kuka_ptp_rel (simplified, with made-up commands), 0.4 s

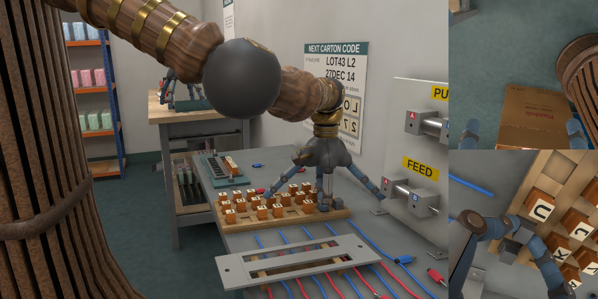R joints 29 60 -98 87 60 -82 -21, 660 -49 864, 0 0 -100, 12 99 0, 19, tips 0 -19 179, 146 0 158, -1 19 179, -146 0 158. L joints 107 119 -142 114 106 -34 143, 211 744 1023, 0 0 -100, 93 -38 0, 195, tips 0 110 179, 110 0 179, 0 -110 179, -110 0 179. Torso joints 476. Base. Camera 413 -862 1271, -1 96 -30, 100 -1 -5

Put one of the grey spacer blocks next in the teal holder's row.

R: PTP_REL {A1 0.20, A2 0.29, A3 0.24, A4 0.64, A5 0.22, A6 -0.52, A7 0.20}
R: GRIP(0.6)
R: SET_thumb({thumb_x 0.0, thumb_y 10.0, thumb_z -6.6})
R: SET_index({index_x -9.2, index_y 0.0, index_z 6.7})
R: SET_middle({middle_x 0.3, middle_y -15.8, middle_z -9.9})
R: SET_ring({ring_x 9.1, ring_y 0.0, ring_z 7.6})
